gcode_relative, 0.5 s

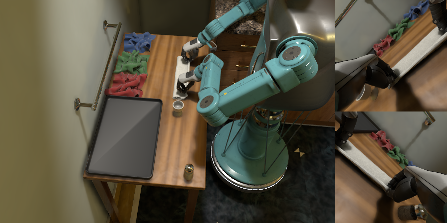R 428 -156 38, 0 0 -100, 100 8 0, 0, tips 15 44 121, 21 55 124, 4 54 123. L 419 40 36, -1 0 -100, -100 -8 1, 0, tips 13 -51 120, 22 -51 124, 4 -54 124. Base. Camera 344 956 1107, 10 -58 -81, -98 -18 0

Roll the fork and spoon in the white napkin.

T1 G91 G1 X2.6 Y-1.2 Z1.4 A-0.2 B-0.4 C0.0 S0.5
T2 G91 G1 X0.2 Y-0.8 Z-2.0
M100 (base) -0.3 0.0 -0.1
